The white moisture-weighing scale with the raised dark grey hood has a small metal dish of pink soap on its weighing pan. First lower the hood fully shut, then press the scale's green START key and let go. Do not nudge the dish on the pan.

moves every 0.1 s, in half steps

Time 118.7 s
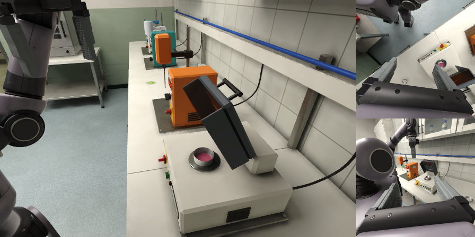C533 R401528248552507585585491449094e357591179 L449526333501600500554499584094e414506386

hold
L507502505498496499500
L519504512496488500500e519512512
L534508522493478502500e531522521
L547510527490470503497e532524523
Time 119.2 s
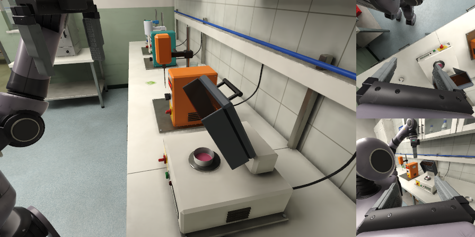C533 R401528248552507585585491448094e357591179 L454527336501600497544503590094e417508389

L549512528488464504500
L547510527488462504491
L547510529488462502500
L545510526488464502494
L545510526488464502500
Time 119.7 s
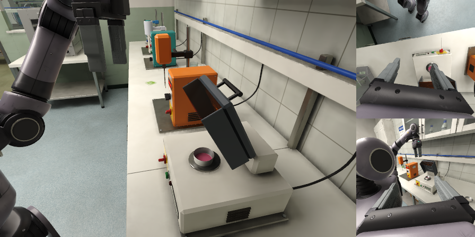C533 R401528248552507585585491448094e357591179 L467530343501599485511515598080e421513393

L544508524488464502494
L542508523488462502500
L542508523488462502495
L542508523488462502500
L541508522488464502495
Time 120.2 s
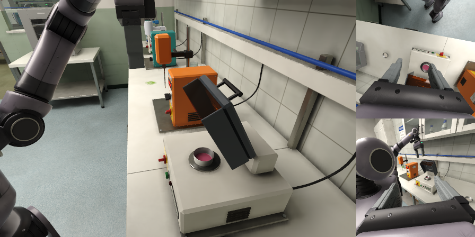C533 R401528248552507585585491448094e357591179 L478532350505597475477525594064e423516396

L541506522488464502500
L540508524488462504494
L540508524488462504500
L542508523488464502495
L541508522488464502500
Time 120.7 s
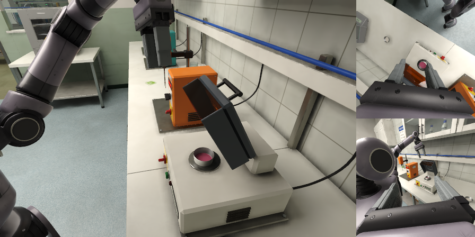C533 R401528248552507585585491448094e357591179 L489534356513594467446534577053e424519398

L542508523488462502495e499504502
L542506523487462501500
L542506525488462502494
L542508525488464502500
L544508526488464502494
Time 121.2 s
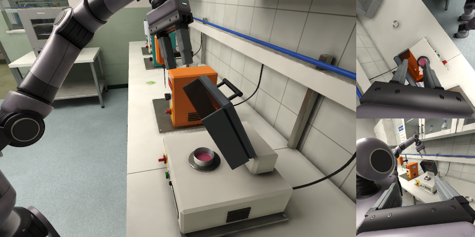C533 R401528248552507585585491448094e357591179 L501536362523590463423540550036e426520398

L544508526488462502500
L545508526488462504497
L545508528488462502500
L547508529488462502500
L548510530488462502500
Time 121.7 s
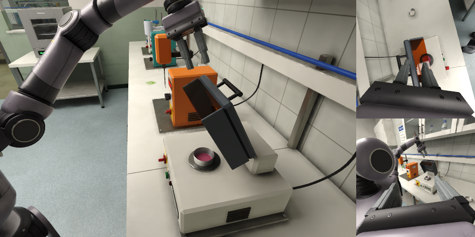C533 R401528248552507585585491448094e357591179 L511537369533587463411542519033e429521398

L552510531488464502500
L551510533488464502500
L551508533488464502500
L544508530491470501500
L534506522494480500500
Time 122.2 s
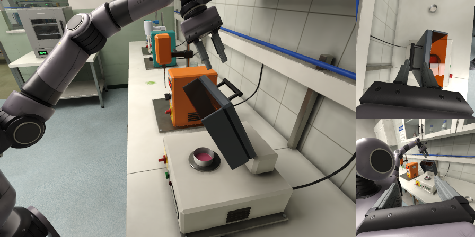C533 R401528248552507585585491448094e357591179 L526540378543583466410540484033e435523395

L521504513496488500500
L509500506
hold
hold
hold
L501502498
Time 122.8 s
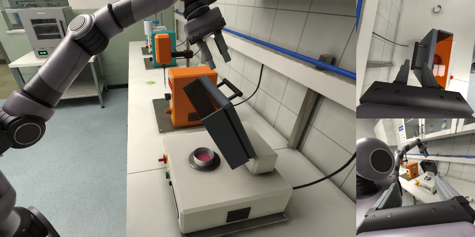C533 R401528248552507585585491448094e357591179 L527540379544583466410540481033e437523393

L512516492
L521532485
L527544481
L529546481
L526546482
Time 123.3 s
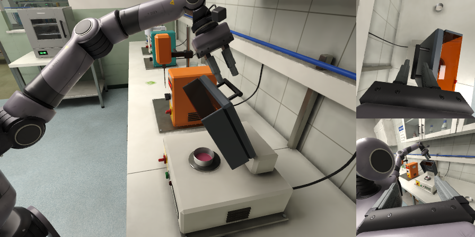C533 R401528248552507585585491448094e357591179 L533550375544583466410540481033e440526393

L521540485
L518534488
L515528489
L509516493
hold
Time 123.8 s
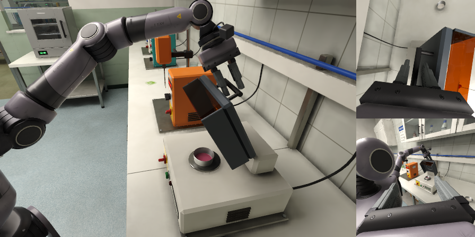C533 R401528248552507585585491448094e357591179 L537557372544583466410540481033e443528393

hold
L500500500500500500468
hold
hold
hold
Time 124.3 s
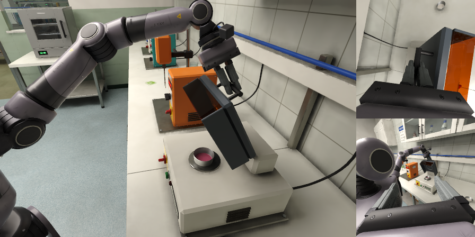C533 R401528248552507585585491448094e357591179 L537557372544583466410540481014e443528393

hold
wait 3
L483506495
L464514492498502499500
L441528485493502502500e446502550
L428540480490504503500
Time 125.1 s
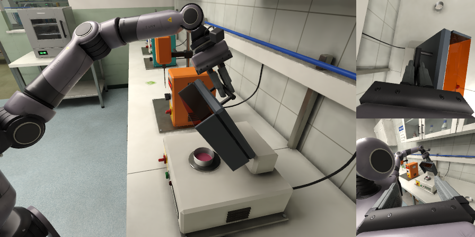C533 R401528248552507585585491449094e357591179 L531559371546582465411541481013e435528399

L425552477490504505500
L432560477490504505500
L438566478490504505500
L444574478490506505500
L454576480490506503500
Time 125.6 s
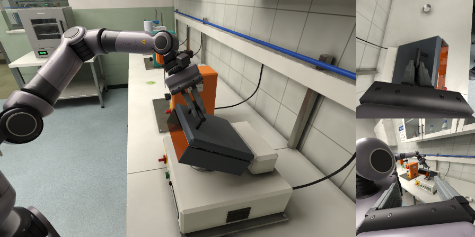C533 R401528249552507585585490449094e357591179 L512574367544579457410539480014e420533412

L464574482491504501500
L474566485492504503500
L484556487495504502500
L490544487495504502500
L495534490
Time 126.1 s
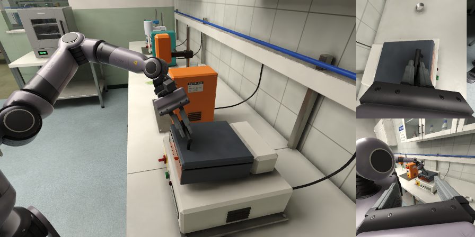C533 R401528249552507585585490449094e357591179 L505589366544576452410539480014e414537415

L497530490497502503500
L499526491497502501500
L502516490
L502516490
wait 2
L500510494497502503512
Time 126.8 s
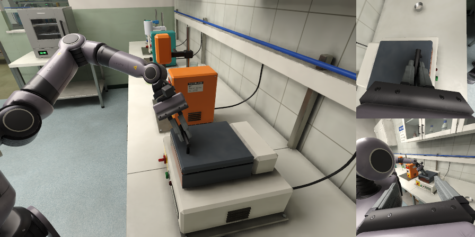C533 R401528249552507585585490449094e357591179 L504592366544576452410539480014e414538416

L500506496497502503517
L500504496
hold
hold
L500494504
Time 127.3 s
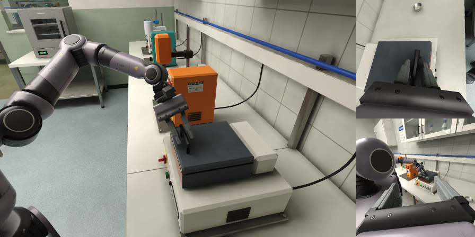C533 R401528248552507585585491448094e357591179 L504592365542576450409537480031e414539416

L489474517
L476456529
L450456523501496498500
L430476509501490496489
L429516496501486496500
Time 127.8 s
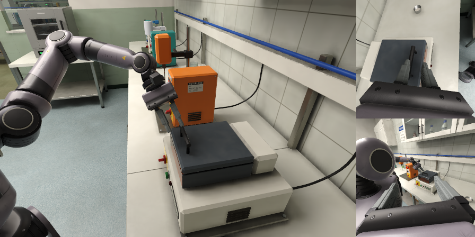C533 R401528249552507585585491449094e357591179 L494585369545575452411539477031e401535416

L435558490501482496469
L452586492504480495500
L463596496504478495500
L473600498502478494500
L479602498500478494500
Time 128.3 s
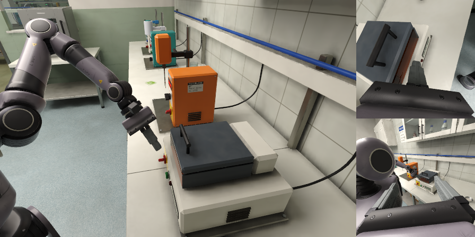C533 R401528248552507585585491449094e357591179 L482606368557574463418544462000e396526411

L485602500500478494500e617454449
L488602502502478494500e636490461
L490598505504480495500e627532483
L490590503504482495500
L491570501501486496500
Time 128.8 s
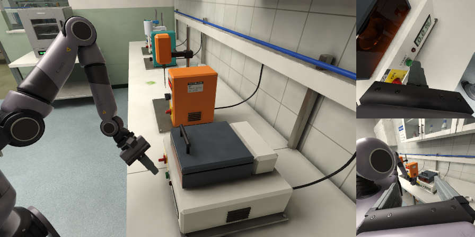C533 R401528248552507585585491448094e357591179 L479632367566571475429548449000e427527404

L494548500501492498500
L496524499501496498500
hold
hold
hold
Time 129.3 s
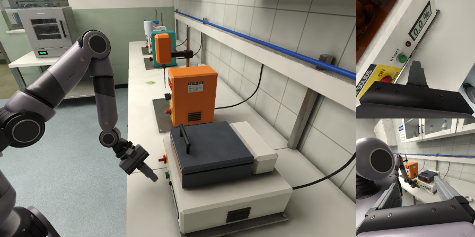C533 R401528248552507585585491448094e357591179 L478639367567571478431549446000e433534405

hold
hold
L517498507
L532498512
L534498511
L528500507
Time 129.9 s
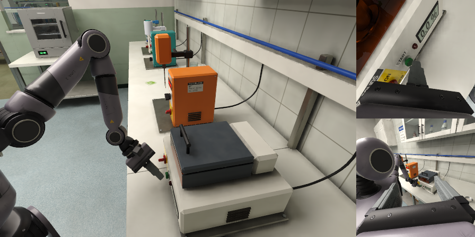C533 R401528248552507585585491448094e357591179 L484638369568570478431549446000e432533405

L519500505
L516500504
L511500504
hold
L507500503
hold
L504498501
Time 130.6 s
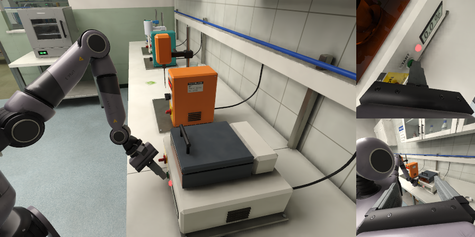C533 R401528248552507585585491449094e357591179 L486638370567571478431548446000e432534406

L486490503
L468478505501498498525
L454454514
L454432525500500500540
L464422531500502500540
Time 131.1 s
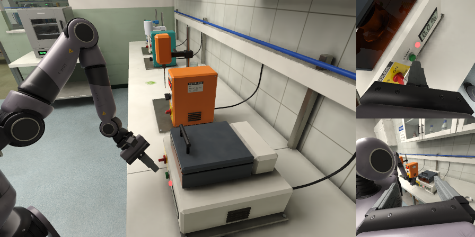C533 R401528248552507585585491449094e357591179 L478629373568570478432549446010e423524404

L475426531500502500540
L483444526500500500540
L490462520500500500530
L496480509
hold
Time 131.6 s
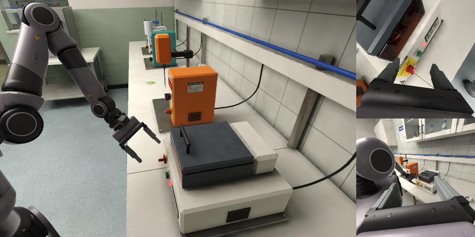C533 R401528248552507585585491449094e357591179 L473616379568570478431549447080e400516403

hold
hold
hold
hold
hold
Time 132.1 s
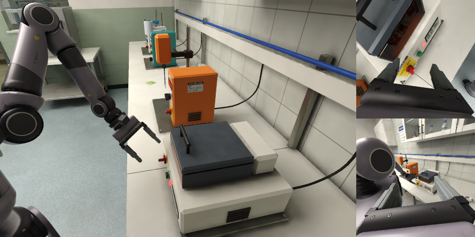C533 R401528248552507585585491449094e357591179 L473616379568570478431549447080e400516403

hold
hold
hold
hold
hold
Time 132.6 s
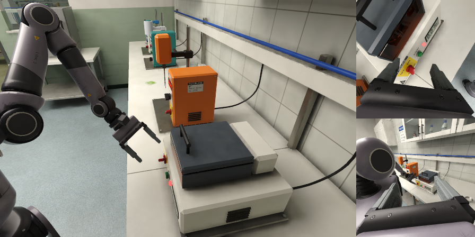C533 R401528248552507585585491449094e357591179 L473616379568570478431549447080e400516403

done
